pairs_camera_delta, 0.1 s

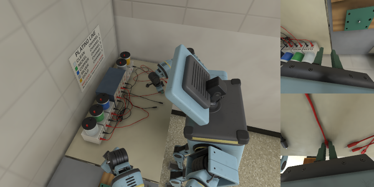R 190 -16 1442, 41 51 75, -22 -75 63, 11. L -166 350 864, -35 39 85, -58 62 -53, 26. Base. Camera 1109, 1 -64 -77

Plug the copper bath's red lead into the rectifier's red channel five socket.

R: position x=-5 y=-14 z=-13 grip=-11 | L: position x=+0 y=+0 z=+0 | base forward=+0 left=+0 turn_left=+0.0
